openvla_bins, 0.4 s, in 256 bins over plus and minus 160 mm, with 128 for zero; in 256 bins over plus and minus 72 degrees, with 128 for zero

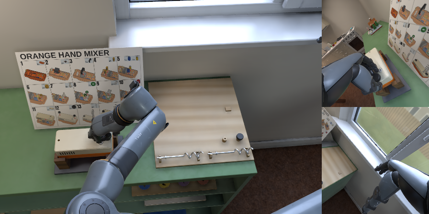R 500 -156 837, -4 54 84, -40 -78 48, 96, tips 17 -13 122, 29 106 123, 6 107 125, -18 107 121. L -171 87 950, -3 53 85, 99 -11 11, 30, tips 17 -23 123, 26 -69 124, 6 -70 124, -13 -41 67. Camera 1011, 4 -53 -84

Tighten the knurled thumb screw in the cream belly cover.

128 128 128 128 128 128 255 128 128 128 128 128 128 128 128 128 128 128 128 127 128 128 128 132 134 52 128 127 128 128 130 128 128 132 128 128 128 128
